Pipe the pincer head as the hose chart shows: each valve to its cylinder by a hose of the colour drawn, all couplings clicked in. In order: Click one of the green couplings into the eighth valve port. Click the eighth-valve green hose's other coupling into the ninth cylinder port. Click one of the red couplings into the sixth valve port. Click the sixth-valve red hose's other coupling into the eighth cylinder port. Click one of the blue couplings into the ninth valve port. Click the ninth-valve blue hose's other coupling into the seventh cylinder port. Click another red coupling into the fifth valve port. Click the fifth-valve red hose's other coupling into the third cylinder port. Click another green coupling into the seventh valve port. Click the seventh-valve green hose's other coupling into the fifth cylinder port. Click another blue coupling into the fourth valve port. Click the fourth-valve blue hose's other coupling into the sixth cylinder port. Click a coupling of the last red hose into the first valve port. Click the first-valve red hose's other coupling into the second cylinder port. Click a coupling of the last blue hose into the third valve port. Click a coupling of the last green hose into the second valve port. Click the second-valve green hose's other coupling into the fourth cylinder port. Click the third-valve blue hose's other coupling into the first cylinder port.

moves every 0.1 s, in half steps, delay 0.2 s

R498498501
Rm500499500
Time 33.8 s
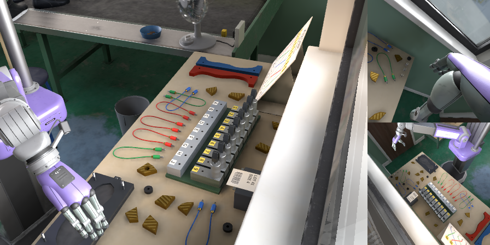C538 R438663384500600500581500442093t515490622i521603619m504605623r487605619l472601598e400621416

Ri498500500m500485501r500493502l500498501
Ri496500500m500461494r500464501l501481507
Ri495500500m501442477r501442485l504457503
Rm502448466r503439464l509440482
Rm502470470r504461461l509451468
Ri499500500r503483472l507474470
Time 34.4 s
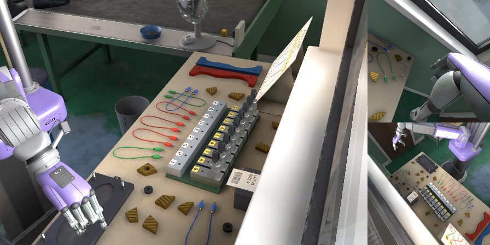C538 R438663384500600500581500442068t515490622i516603619m505542598r490540599l477548596e400621416

Rm501497493l503492483
Rr500499495
B495499500
Rr500500498l501500499 B484497500
B469495500
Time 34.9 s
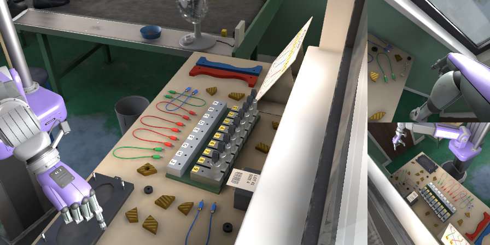C538 R437663384500600500581500442065t515490622i516603619m506536587r491532579l481532571e399621417

B456493500
B448491500
B446491500
B450491500
B459493501
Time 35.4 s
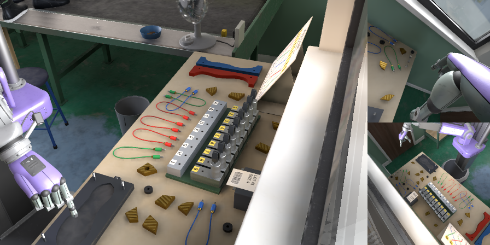C538 R413663396500600500581500442065t515490622i516603619m506536587r491532579l482532571e378621427

B471495501
B486498500
hold
hold
hold
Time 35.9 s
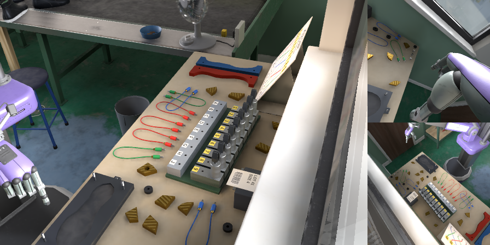C538 R404663400500600500581500442065t515490622i516603619m506536587r491532579l482532571e366621433

hold
hold
hold
R505500520504508494500t500502500i500499500
R513502542505518487500t500505500i500496501
R523516573509526481500t500508500i500493502
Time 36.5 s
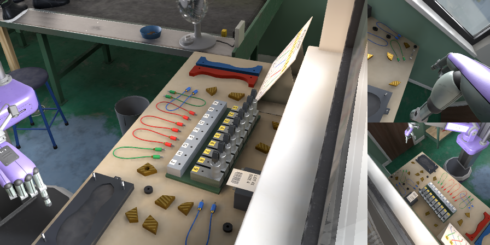C538 R405663401501600501580500440064t515490622i516603619m506536587r491532579l482532571e366622434

R531532594509530478500t500510500i499491503
R535546607509530478500t500511500
R538552615509528478500t500511500i500494501
R538554615509528478500t500511500i500494501
R540558614510526480500t500509500i500492501
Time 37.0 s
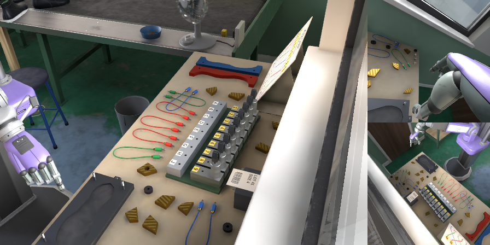C538 R413672424520598506563492422045t515505622i515592622m506536587r491532579l482532571e367633458

R543556610509526481500t500507500i500492501
R548558608509524481500t500505500i500491501
R563558596509524481500t500504500i500490501
R579558584509522482500t500504500i500489500
R587558581508522483500t500505500i500491500
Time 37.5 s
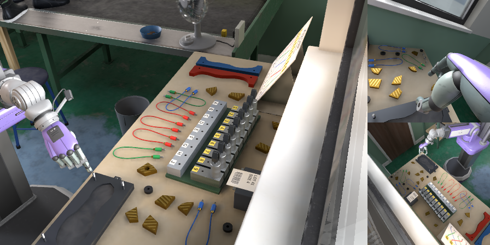C538 R424685449536593506544489411029t515515622i515581623m507536587r491532579l482532571e373650486

R580558586508522483500t500506500
R569558596508524483500t500506500i500494500
R558558601508522483500t500506500
R548560608509522481500t500503500
R539560610509524481500t500504500
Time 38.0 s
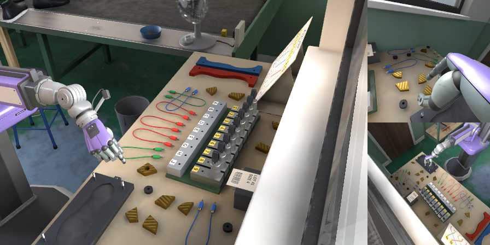C538 R446701474551586503522490403014t515523622i515568623m507536587r491532579l482532571e388664508

R525562614509524481500t501506498i501493499m500500499r500500498l501500499
R514564615509524482500t500501500i499500500m499500500r500500499l501500500
R501562606511524481500t500501500i500501500
R491560593511524481500m500500501l500500501
R484554569508520485500
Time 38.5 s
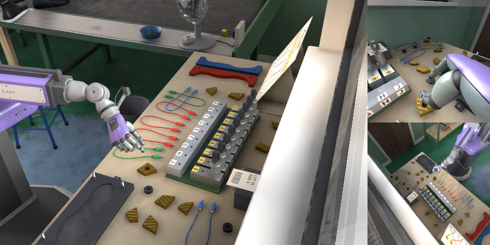C538 R453717502565576496499495400009t515527622i515566623m506536586r491532578l482532570e393680534

R484546550506514489500
R489526523
R494510507502502499500
R497500499
hold
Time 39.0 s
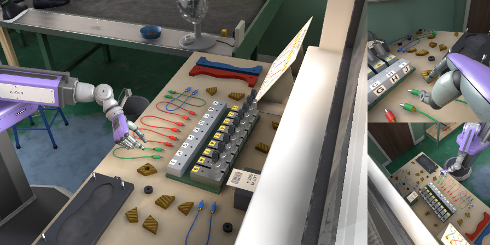C538 R451726513571570491489499401009t515528622i515567623m506536587r491532578l482532571e391689545

hold
hold
hold
R496498497
hold
hold
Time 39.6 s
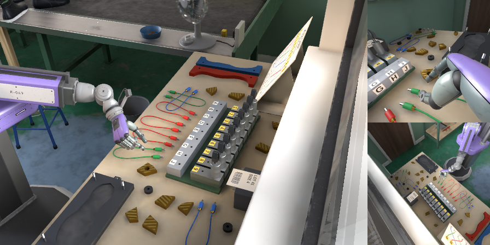C538 R450726513570571492489500401009t515528622i515567623m506536587r491532578l482532571e391689545

hold
R521522492494500501500
R543544484487502501500
R550550485489502501500
R538538491494500501500t500502500
R522526496t500504500i500497500
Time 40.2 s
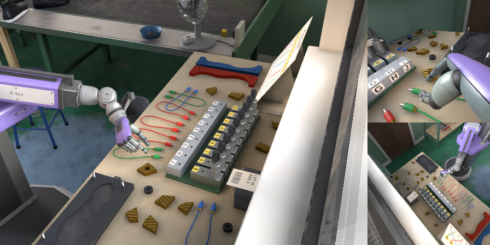C538 R456732511569571488488494401009t515528622i515567623m506536587r491532578l482532571e399696544

R512522497
R504520498
R500520500t500506498i500496499m500500499l501500500
Rt499500500i500499500
R499508498t496498501
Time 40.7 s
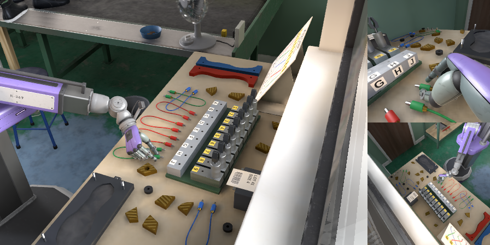C538 R461739510570571487488493401002t518533621i516563622m506536587r491532578l482532571e402701544

Rt495499501
R501506497t495501501i500499500m500500501
Rt495502501i501496499
Rt495502501
Rt495499500i500499500
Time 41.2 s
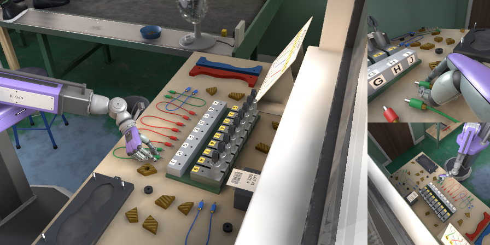C538 R460739511570570487488493401000t520535621i516563622m506536587r491532578l482532570e402702544

Rt496506497i501492498m500499498r500499498l501500499
Rt497514494i503483495m500498496r500499496l501499497
Rt498520491i504478492m500498496l502499496
R501494497i503479493m500498496r500499496l502499496
R503476496t497518492m500498496r500499496l502500496
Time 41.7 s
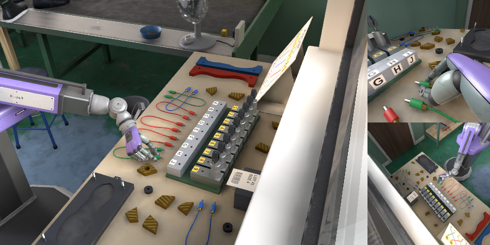C538 R461740510570570487488493401000t521536621i517560622m506535585r492531576l482531568e402702544

R505462496495496503500m500498496r500499496l501499496
R507460497488486508500t500514495i502485495m500499496r500499496l501499496
R505470497487484510500t500509497i502490497m500499496r500499496l501499496
R504484498492490506500m501499496r500499496
Rt500510497m501499496r500499496
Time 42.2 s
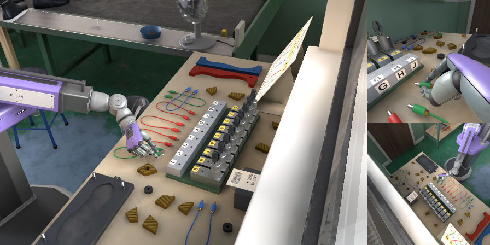C538 R462733510568573487494488401000t517536621i517560622m506532579r492529571l484530562e402696543

Rm500499496r500499496l500501499
R497498499
Rm500500497r500500496l500501499
R502492499493494503500
R510478498482482513500
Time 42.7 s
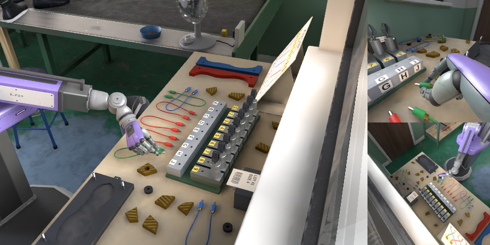C538 R462732510567573487497485401000t516535622i517560622m507531573r492528567l483530558e402696543

R517468494472470520500m500501498r500500497l500501500
R521462492467462524500
R521464492465460525500t501512496i501489497r500501498
R523466493464460526500t501514495i501487496
R523470493463462524500t501516494i502484496
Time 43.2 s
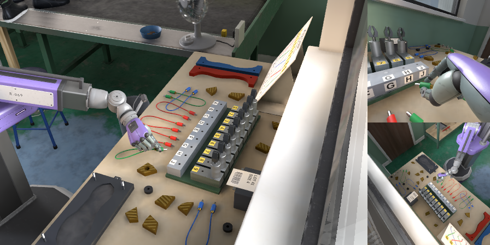C538 R466726509557581485526465410000t516536622i517560622m507532570r492528564l483531557e403692540

R524474495463460524500t502518493i503482494
R523474493465460523500t502520492i503480493
R525476493465460525500t503522490i504478492
R526478494464462526500
R526480494464460526500
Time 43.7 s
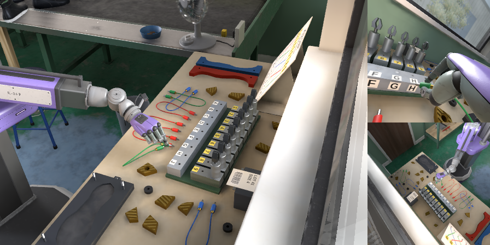C538 R472720507546586477558451435000t516536622i516559622m507532570r492529564l483531557e406687535

R525480493465460523500
R523484493465460523500
R523486493464462526500
R525488493464460526500
R526490494464460526500
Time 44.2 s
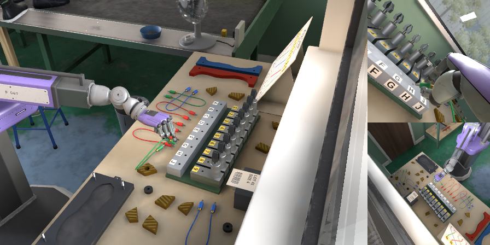C538 R479716506537586463585453476000t516536622i516559622m507532570r492529564l483531557e411682529

R524494495464460526500
R523496493465460525500
R522498494466462522500
R522502494468466522500
R518506496470468521500
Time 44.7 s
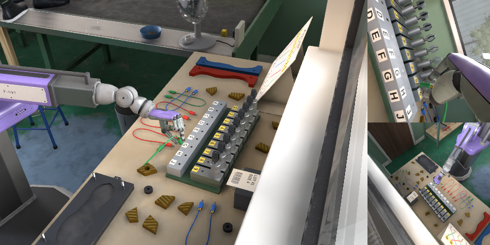C538 R485714504533580449594473519000t516536622i516559622m507532570r492529564l483531557e418678524

R515508495475472518500
R514508496479476517500
R513510494484482512500t502519492i503481494l501500500
R514518493490488507500t501513495i502488496
R513520494t501510496i502491497
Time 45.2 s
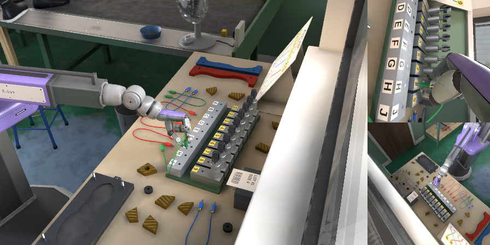C538 R490716502534572440589495545000t516536622i516559622m507532570r492529564l483531557e425677521

hold
R499502498500500500500
hold
hold
hold
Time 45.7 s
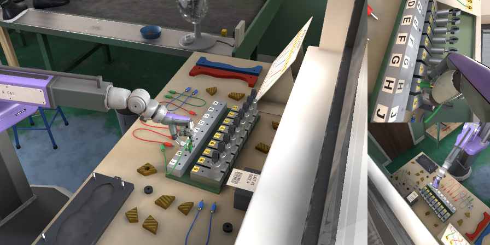C538 R492720502535571439588499548000t516536621i517560622m507532570r492529564l483531556e427680520

hold
hold
R498496501
hold
R497496499
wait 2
R484506499503500492500
R474512497507500486500
R476514496506500489500
R489510496
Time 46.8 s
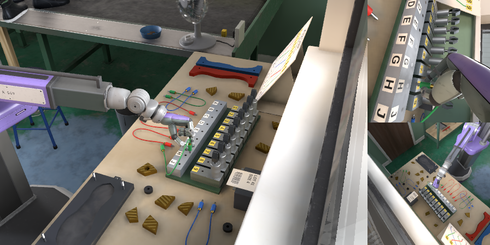C538 R491721501537571440587495548000t516536621i517560622m507532570r492529564l483531556e423682520

R499506498502500499500
R500504500
hold
R497504499t503511496i501488497
Rt503513495i501486496
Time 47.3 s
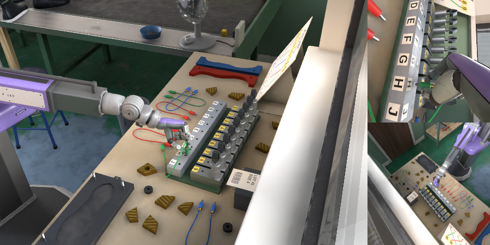C538 R489723501539571442587491548000t515537621i517560622m507532570r492529564l483531556e422684519

Rt504515494i502483495
Rt504517493i503481494
Rt505519492i504479493
Rt505521490i504478492
R499498498
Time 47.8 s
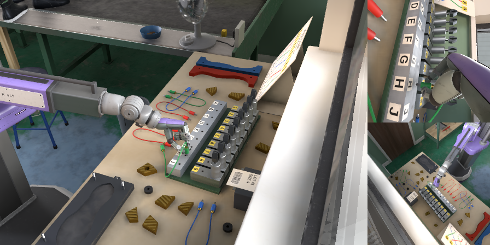C538 R489723501540571442587491548000t515537621i516560622m507532570r492529564l483531556e421684519

R499492498t505520491i501477491
R499488498i502478492
Rt504515494i502485495
R498494501t502510497i502491498
hold
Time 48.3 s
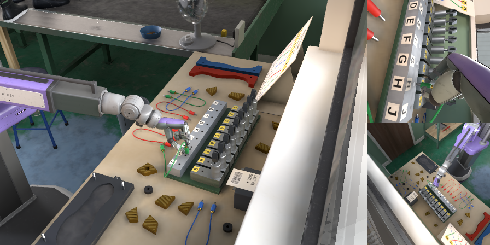C538 R489722501539571442587491548000t517537621i516559622m507532570r492529564l483531556e422683519

Rt500510497
Rt500510496
hold
R498496501495500518500
R498496505490500536500
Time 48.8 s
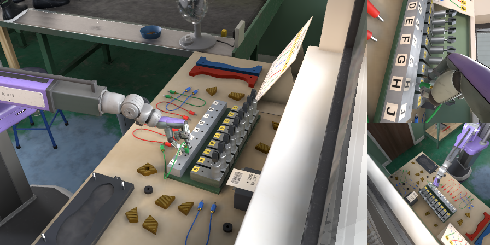C538 R489722501539571442587491548000t517536622i517559622m507532570r492529564l483531556e422683519

R500498504491500533500t501513495i501489497
R498502501t501515494i501486496
R497504499500500504500t501511496i501491498
R497504499
R499502498t500511496i501492498
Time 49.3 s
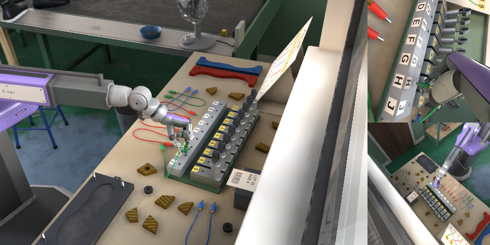C538 R489722502526574438587510548000t517536622i516559622m507532570r492529564l483531556e428678521

R499502498
hold
hold
hold
hold
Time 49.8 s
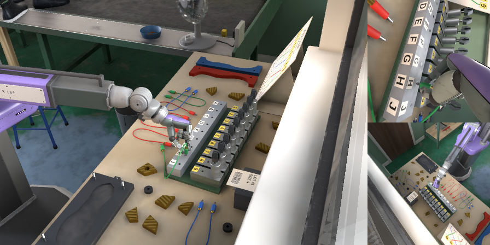C538 R489723502526574438587510548000t516536622i516559622m507532570r492529564l483531556e429679521

R497500499t501512495i501490497
R497502499
R497504499t500510496i502489497
R497504499t500508498i502491497l501500501
R497504499t498494503i499503501m499504517r499502514l499501514
R496504497t499498502i499500500
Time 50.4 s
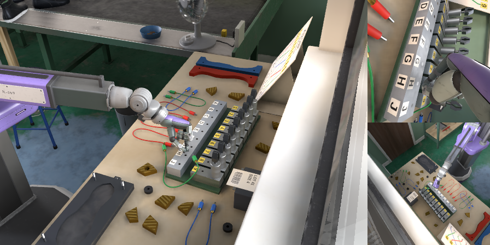C538 R489724502526574438587510548000t516543619i517554620m507532570r492529564l483531556e429680521

R496504497t499501502i500499500
hold
Ri500499500
Rt500506497i501495498m500499499r500500498l501500499
Rt500506497i501494498m500498496r500499496l501499497
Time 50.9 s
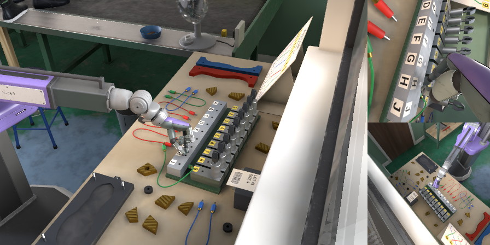C538 R489726501526574438587510548000t516540623i517554620m506536586r492531578l482532570e428681520

Rl501499496
Rm501498496r500499496l501499497
R497496499r500499497l501500498
Rt500502499i499500500l501500500
R497496499502500499500t499494500i498508502m500500501r500501502l500501502
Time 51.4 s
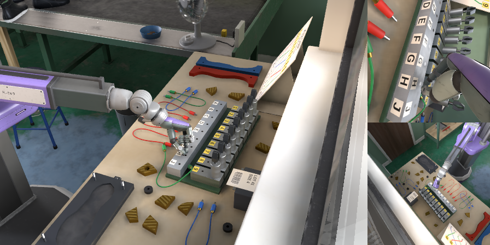C538 R489725501526574438587510548000t516540622i518552620m507535583r492530574l483531565e428681520

Rt499489500i498514503m500501503r500501503l500500504
Rt499489500i498513502
R499494498504502500500m500501503r499501502l500501502
R499490498510504502500l500501502
R499484498519508502500
R498478496528512502500i500501500l500501502
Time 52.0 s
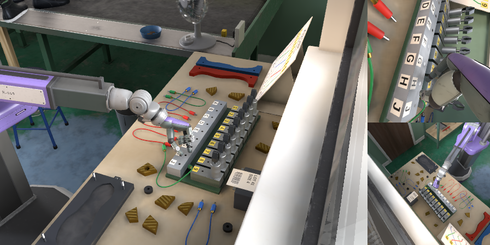C538 R489725501525576440587509548007t515529622i515566623m507536586r491531577l482532569e429679519

R497476495533514504500
R499476494533512504500
R500482496523510502500
R499488498514506502500
hold
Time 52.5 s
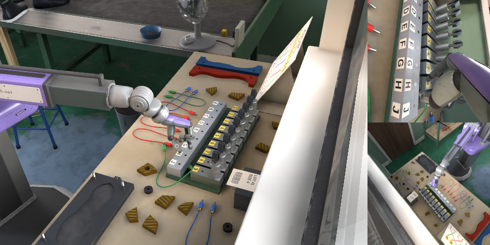C538 R489721501518589457592501540008t515528622i515567623m507536586r491532578l482532570e431673513

hold
hold
R495484498509502500500
R493470499517504503500
R487468500528506507500
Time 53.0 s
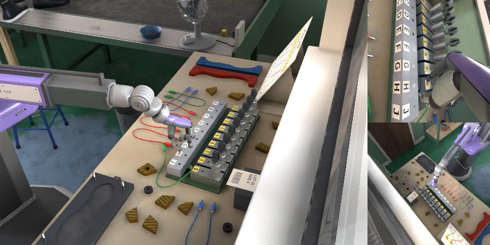C538 R488718501515592464593499538008t515528622i515567623m507536586r491532578l482532570e432671512

R482478500536508510500
R476486500543510511500
R472492502548512513500
R469502504552512513500
R467512505552512513500
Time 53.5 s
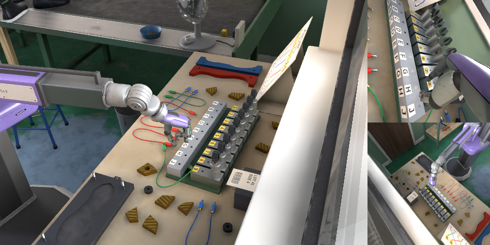C538 R483715503505600496596496529008t515528622i515567623m507536586r491532578l482532570e431666502

R463520506552512513500
R464524508552512513500
R467530509552510513500
R468532508550510512500
R471534509544510513500
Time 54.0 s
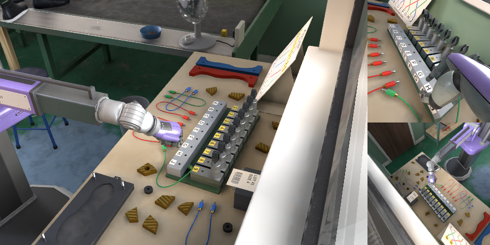C538 R476720506497593536598496519008t515528622i515567623m507536586r491532578l482532570e427674489

R476532509538508511500
R483534510530506508500
R487532510520506504500
R493518508510504502500
R495506503
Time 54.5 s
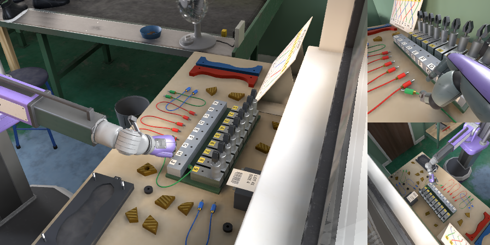C538 R471728510493578562599500511008t515528622i515567623m507536586r491532578l482532570e424688483

hold
hold
hold
hold
R494512525503496492500
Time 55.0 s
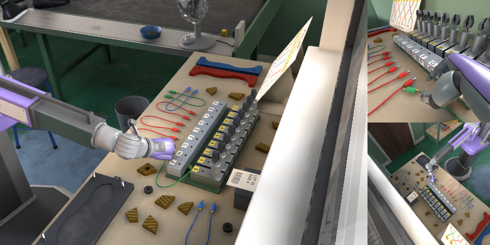C538 R470729510493577564599500511008t515528622i515567623m507536586r491532578l482532570e423689483

R489526547502494486500
R487534552501496488500
R490532540t500502500i500499500
R494526525t501505499i501494499l501500500
R495522513t500501500i500499500
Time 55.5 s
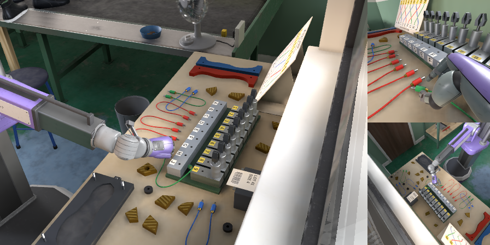C538 R469735519497577564599493513008t515528622i515567623m507536586r491532578l482532570e420696490

R496520506
R498518501l500500501
R498516501
Rt496500501i500497500
Rt495500501i501495499
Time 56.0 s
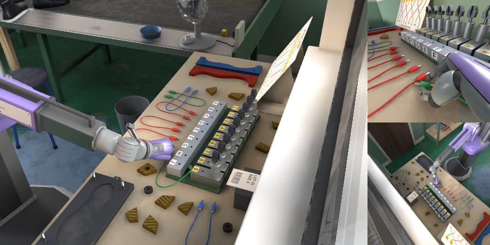C538 R468739521497576565599493513003t520533621i515566623m507536586r491532578l481532570e420700491

Rt495501501
Rt495501501
Ri500501500
Rt494501501i499502500
Rt494496501
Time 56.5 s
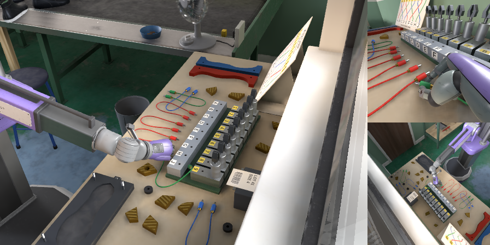C538 R468739521497576565599493513000t521535621i516562622m507536586r491532578l481532570e420700491

Ri499503501
Rt495501500
Rt496510497i501495499m500499497r501499496l501500498
Rt497518493i502487496m500498496l502499496
Rt497518492i502484495m500498496r500499496
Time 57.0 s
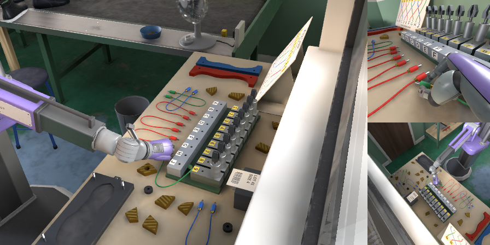C538 R468739521497576565599493513000t520536621i516562622m507536586r491532578l481532570e420700491

R499496503499500498500t498517493i502483495m500498496r500499496l502500496
R498474501498500496500m500498496r500499496l502500496
R498442501496500491500m500499496r500499496l501500496
R499414498494500487500t499509497i502488497m500499496r500499496l501499496
R497422499495500489500t499503499i501494499m500499496r500499496l500499496
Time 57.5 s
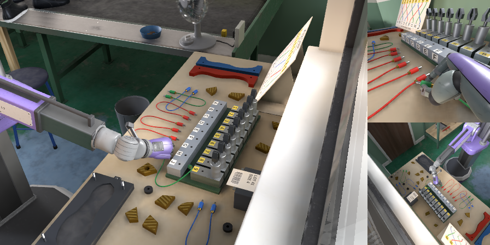C538 R469735521499577563599490513000t518539620i516563622m507533579r492530572l483531563e419696492

R497456499t499504499m500499496r500499496
R497486499501500497500t500507497i501492498m500499496r500499496l500500498
Rt500506498i501494499m500499496r500500496l501501498
Rt500510497i501491498m500500497r500500496
Rm500500497r500500496
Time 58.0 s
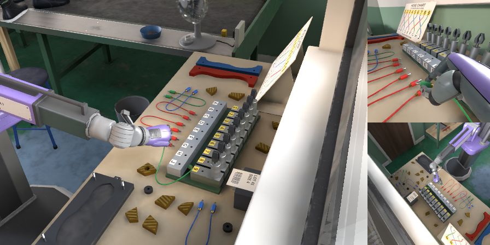C538 R469725521503579562598485513000t518538621i516563622m507532574r492529567l483530558e417688493

Rm500501498
R499470498498500496500
R502420495495500489500t501509497m500501499
R505380491492500484500
R510364489492500484500
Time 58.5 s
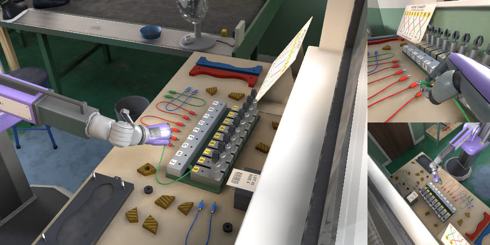C538 R469718521506579561598483514000t518539621i516563622m507533570r492529565l484531557e417683493

R516364486493500486500t501511496i502488497l500500501
R518368483495500489500t501513495i502486496
R522368476493502490500t502515494i503484496
R527368474494502492500t502518492i503482495
R530370470496502495500t501520491i503480494
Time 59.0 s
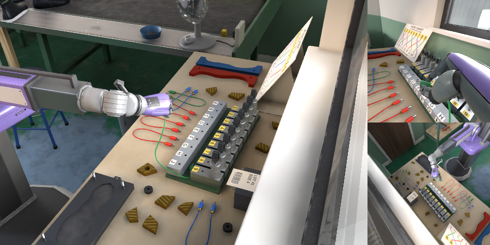C538 R474685516515582555595473515000t519539622i516562622m507533570r492529564l483531557e418656491

R536372468495502498500t501521490i503479493
R537372465496504500500
R534372469495504503500t500518492i503481495
R526368475494506507500t500516493i502484495l501500500
R515366484495506513500t499509497i501491498
